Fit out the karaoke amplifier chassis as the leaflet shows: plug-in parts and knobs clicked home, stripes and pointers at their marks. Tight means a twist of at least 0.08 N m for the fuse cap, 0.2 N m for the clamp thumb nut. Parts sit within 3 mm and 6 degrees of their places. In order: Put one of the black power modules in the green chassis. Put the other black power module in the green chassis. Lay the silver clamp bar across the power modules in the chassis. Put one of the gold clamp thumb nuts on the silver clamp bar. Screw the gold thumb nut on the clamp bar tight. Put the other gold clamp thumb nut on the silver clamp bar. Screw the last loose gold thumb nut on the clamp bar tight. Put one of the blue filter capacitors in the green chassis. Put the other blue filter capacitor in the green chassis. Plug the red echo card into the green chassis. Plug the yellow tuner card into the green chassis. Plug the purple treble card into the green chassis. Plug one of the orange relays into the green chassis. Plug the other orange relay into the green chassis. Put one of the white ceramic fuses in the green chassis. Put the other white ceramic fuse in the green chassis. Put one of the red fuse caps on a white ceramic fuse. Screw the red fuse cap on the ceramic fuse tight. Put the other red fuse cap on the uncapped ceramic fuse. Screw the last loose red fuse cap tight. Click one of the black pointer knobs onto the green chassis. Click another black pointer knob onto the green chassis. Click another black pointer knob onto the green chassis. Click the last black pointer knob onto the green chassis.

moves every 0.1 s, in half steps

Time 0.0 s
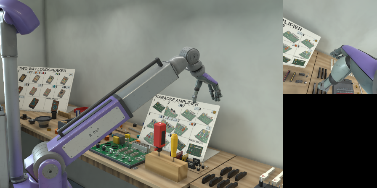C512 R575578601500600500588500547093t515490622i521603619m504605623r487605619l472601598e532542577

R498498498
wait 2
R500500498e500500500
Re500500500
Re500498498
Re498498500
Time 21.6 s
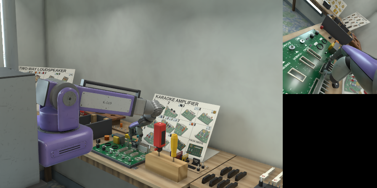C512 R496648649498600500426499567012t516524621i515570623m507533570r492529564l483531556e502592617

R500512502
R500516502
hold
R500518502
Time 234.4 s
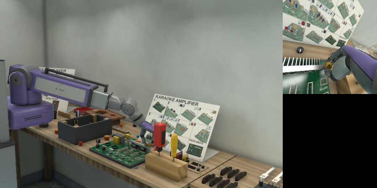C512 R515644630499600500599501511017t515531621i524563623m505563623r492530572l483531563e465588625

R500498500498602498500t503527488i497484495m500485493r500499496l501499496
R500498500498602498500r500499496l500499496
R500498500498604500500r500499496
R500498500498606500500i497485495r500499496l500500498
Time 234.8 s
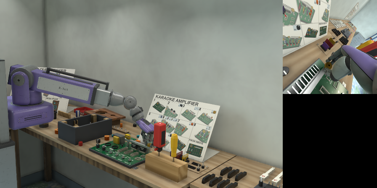C512 R515644630500600502582501443016t515532621i524562623m506563622r492529568l483530559e465588641

R500498500496610500500r500500496l501501498
R500498498496610502500
R500498498498610502500
R500498498498610502500m499486494r500500497
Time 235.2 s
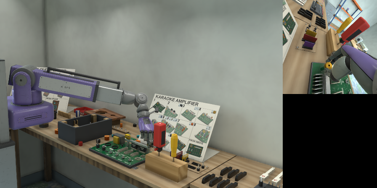C512 R515644630501600501521501402016t515531621i524562622m506563622r492529565l483531557e478589653

R500498498498612502500
R500498498500612504500
R498498498500610504500
R498498498500596504500
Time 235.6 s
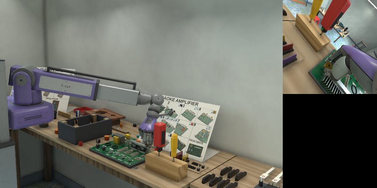C512 R516644630501600500448500415016t515531621i524562622m505562622r492529564l483531556e499589655

R498498500500576502500
R498498500502548502500
R498498500502522502500
Rt502523490i498488496m501489495
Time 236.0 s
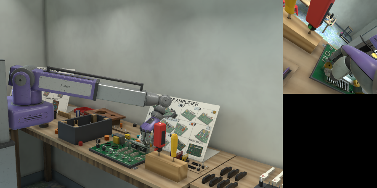C512 R516644630500600500426500433016t515531621i524562622m505562622r492529564l483531556e508590650

Rt502519492i498490497m501491496
hold
Rt501513496i499494499m500494498r500500499
Rt500503499i500498499m500498499
R498498500500498500500t499500500i500500499m499500500r499500500l499500500
R498498500500494500500t500499500i500501500m499500500r499500500l499500500
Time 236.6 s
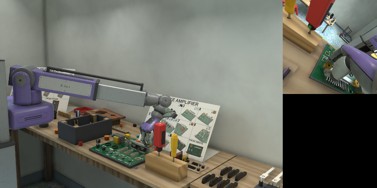C512 R515644630500600500426500433020t515529622i524564622m506564623r492529565l483531556e509590650

R498498500500484500500m500501500r500500499l501500500
R500498500500462500500r501500500l501500500
R500498500500438500500t500497500i500503500m500504500
R498498500500412500500t500494500i500506500m500506500r500500503l500500502
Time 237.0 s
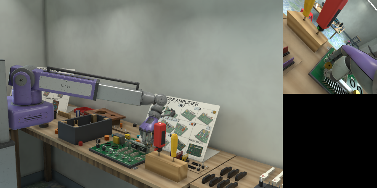C512 R516644630499600501451500413024t515528622i524566623m506567623r493529565l483531556e503589653

R498498500500394498500t500495500r499500503l500500508
R498498500500386498500t500498500r499501509l500499509
R498498500500382498500m501500500l499501509
R498498500500384498500t500501500i499500500l500501504
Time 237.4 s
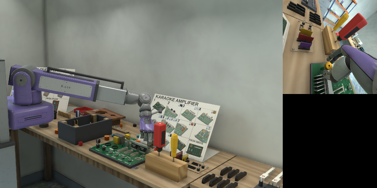C512 R516644630498600501527501404031t515524622i524570623m506570623r492530574l482531566e483589654

R498498500500384496500r500501503l500501503
R498498500500384496500r500501503l500501502
R496498500500386496500
R498498500500390498500r499501502l500501502
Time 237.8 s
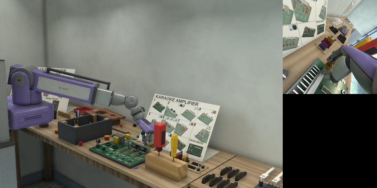C512 R515644630499600499588501452030t515525621i523570623m507570623r492531577l482532568e466588643

R498498498502396498500t499500501l500501503
R500498496502400498500
R500498496502400498500
R500498498504396498500l500500501
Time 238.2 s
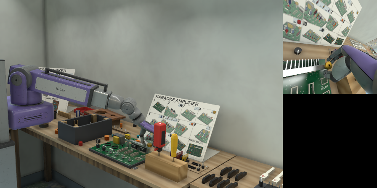C512 R515644630499600498598502520030t515525622i523570623m507570623r491531579l482532570e464588628

R500498500504390498500
R500496500504398498500
R502496500504416500500
R500498500504446500500
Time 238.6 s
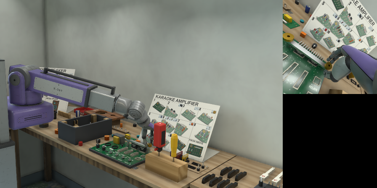C512 R515644630500600499570501572030t515525622i523570623m507570623r491531579l482532570e474589614

R500498500502476500500
hold
R500498500
hold
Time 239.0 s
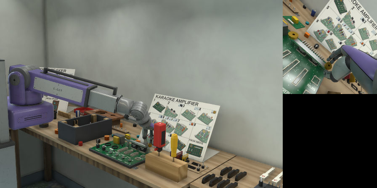C512 R515644630501600499562500579030t515525622i523570623m507570623r491531579l482532570e477589613

hold
Rt500502499i500502500
Rt500505499i500498500m500496500
Rt500506500m500495500
Rm500495500
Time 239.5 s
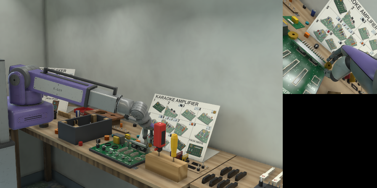C512 R515644630500600500562500579023t515529622i523569623m507566623r491531579l482532570e477589612

R500500500500502500500t500499500i500497500m500495500
Rm500499500
R498500500500502500500i500497500
R498498500500506500500i500497500
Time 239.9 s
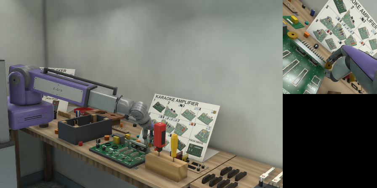C512 R515644630500600500563500578023t515528622i523566623m507566623r491531579l482532570e477589613

R498498500500514500500i500497500
R500498502500536500500
R500500500500560500500t501511497i500496499m499493498r500499498l501500499
R498500500500586500500t503523492i499491497m499487495r501499496l501499496
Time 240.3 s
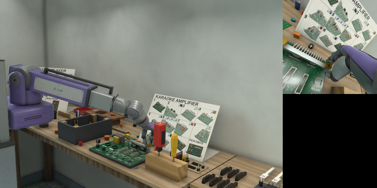C512 R515644630500600500579500561020t515529622i524564623m506564623r491531578l482532570e472589616

R498498500500604500500t504530487i498485496m499484493l502499496
R498498502498608500500i497485495r500499496l502499496
R500498502498604498500i497483495m499485493r500499496l501499496
R500498502498602498500r500499496l501499496
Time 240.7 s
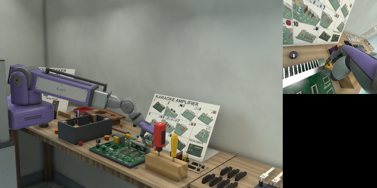C512 R515644630499600501600501494016t514532621i524564623m506562622r492530574l483531564e463588631

R500498502498602498500r500499496l501499496
R502498500498606500500r500499496l501500496
R502498500498612500500t507527487r500499496
R502498500496614502500r500499496
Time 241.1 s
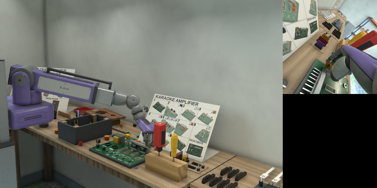C512 R515644630500600501564501423016t513532621i524564623m505562622r492529569l484530559e468588646

R500498498496616502500m501486494r500499496l500500498
R500498498498616502500
R500498498498616502500
R500496498500616502500t508528487r500500497l500501500
